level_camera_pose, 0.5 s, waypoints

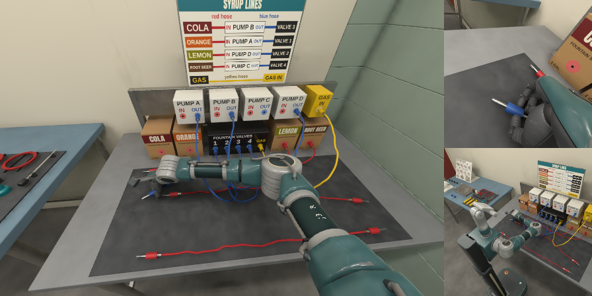R -269 566 372, -18 97 -18, -60 4 80, 6, tips 18 30 107, 18 59 108, 7 43 74, -10 40 66, -22 39 60. Base. Head -6 41. Camera 567, 0 66 75, 100 0 0
R433641343482597482440504580006t500500500i500500500m500500500r500500500l500500500 B500500500 E500500

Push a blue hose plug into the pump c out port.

R433640343482597482440504580000t503526486i505478484m500500495r500500494l501500496
